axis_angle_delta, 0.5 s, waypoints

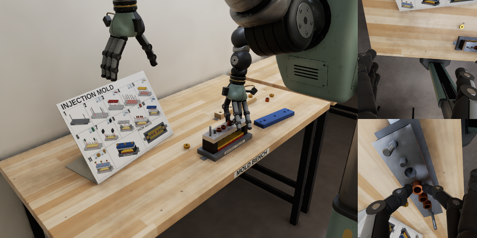R 404 -59 110, 1 19 -98, -96 29 4, 13, tips 0 -16 145, 23 89 140, 0 15 147, -23 87 141. L 438 350 413, 0 0 -100, 0 -100 0, 126, tips 0 76 145, 23 -74 147, 0 -74 147, -23 -74 147. Base. Camera -247 810 655, 66 -60 -45, -69 -73 -4

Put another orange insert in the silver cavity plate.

right position: 0.1 0.1 -0.2; rotation: -0.94 0.33 0.00 7.6; gripper: 0.0; thumb: 0.0 0.8 -0.3; index: 0.0 -0.1 0.1; middle: 0.0 -1.3 -0.5; ring: 0.0 0.3 -0.1
left position: 0.0 0.0 0.0
base: 0.0 0.0 0.0
